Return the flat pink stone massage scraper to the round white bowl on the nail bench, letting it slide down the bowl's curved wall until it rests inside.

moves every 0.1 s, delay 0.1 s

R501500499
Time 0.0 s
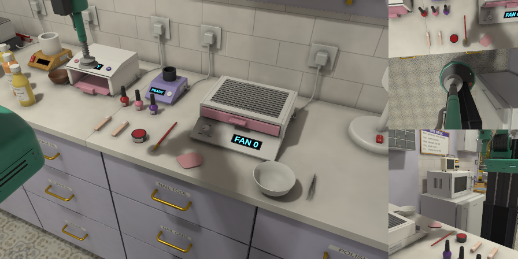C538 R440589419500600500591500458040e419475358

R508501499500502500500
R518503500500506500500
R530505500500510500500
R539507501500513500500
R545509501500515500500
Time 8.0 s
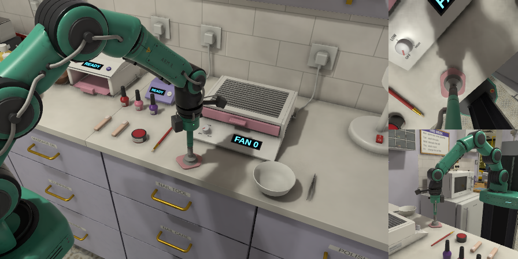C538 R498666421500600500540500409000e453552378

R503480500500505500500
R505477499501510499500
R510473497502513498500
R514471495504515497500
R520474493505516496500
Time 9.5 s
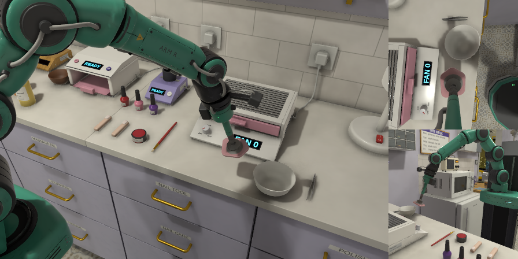C538 R528642407531593518473527407000e449541361

R532503487508514493500
R532504487508514494500
R532505487508515495500
R531506488508514496500
R528506489507512496500
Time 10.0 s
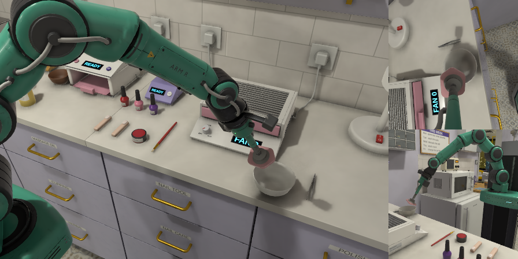C538 R545644400546586521454544423000e454543358

R522506491505510497500
R516504494503507498500
R510503497
R505502499501501500500
hold
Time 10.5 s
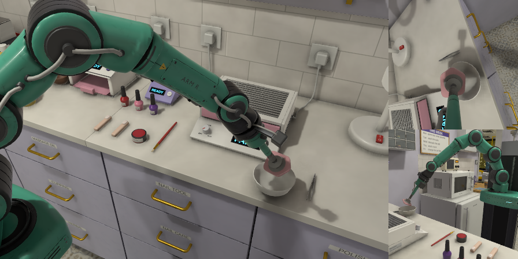C538 R553646396552583521446551432000e458547358

hold
R501500501
hold
R503504502
R507509503
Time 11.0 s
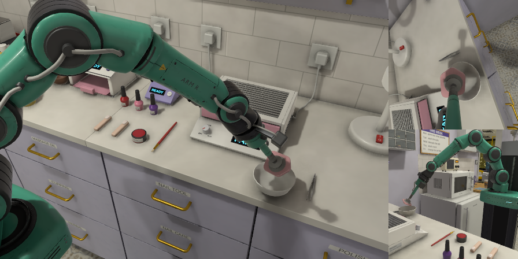C538 R553646396552583521446551433000e459547358

R509515504
R509519504
R507520503
R505517502
R503512501
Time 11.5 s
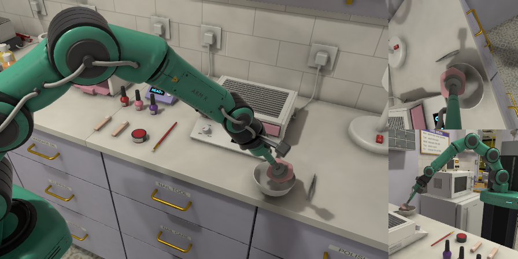C538 R556655397552583521446551433000e463552360

R503508501
R502506501
hold
hold
hold
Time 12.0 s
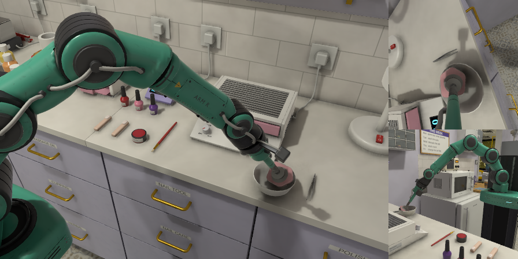C538 R557657398552583521446551433000e465554360

R502500501500500501500
R502501500500500501530
R501500500
R500500500
R500498500
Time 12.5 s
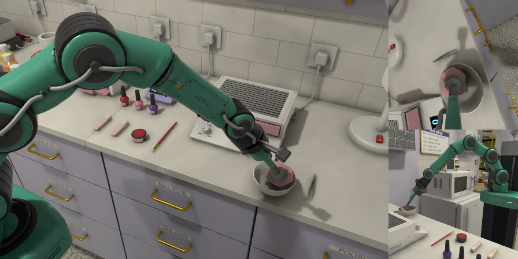C538 R557657398551583521446551433040e465554360

R495494498
R493489497
R492488497
R489484495
R485478493
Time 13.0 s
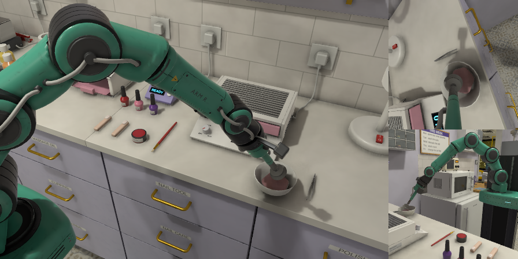C538 R554654397552583521446551433040e462550359

R478471490
R473466489
R472465488
R473469488
R477476490
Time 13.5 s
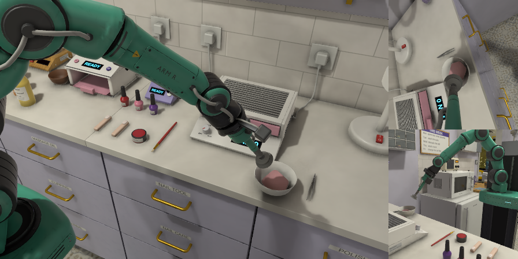C538 R542638392552583521446551433040e447538353

R482482493
R490490496
hold
hold
hold
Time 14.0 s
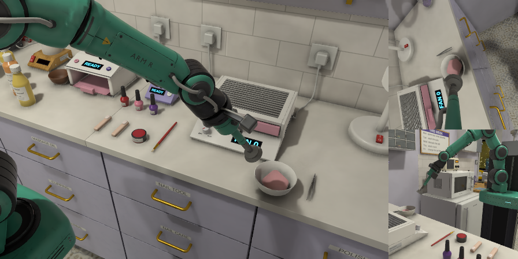C538 R535631389552583521446551433040e438533349

hold
hold
hold
hold
hold
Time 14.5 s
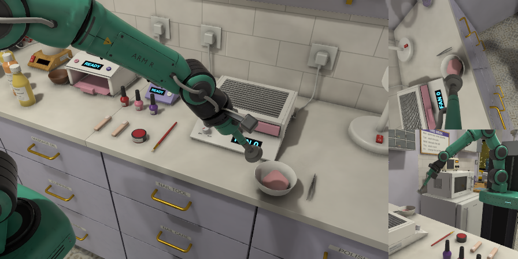C538 R535631389551583521446550433040e438533349

hold
hold
hold
hold
hold
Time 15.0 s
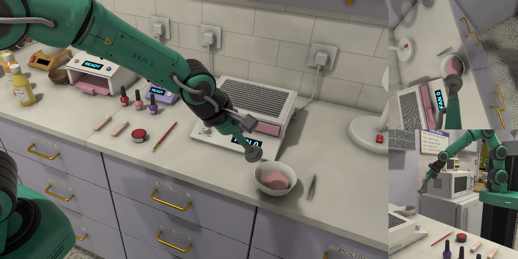C538 R535631389551583521446550433040e438533349

hold
hold
hold
hold
hold
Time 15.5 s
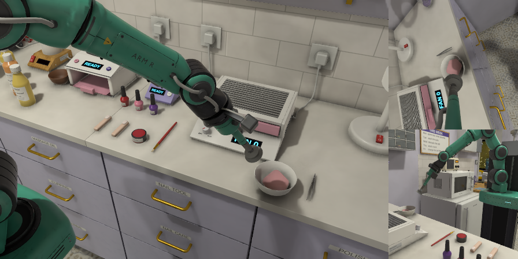C538 R535631389551583521446550433040e438533349

done
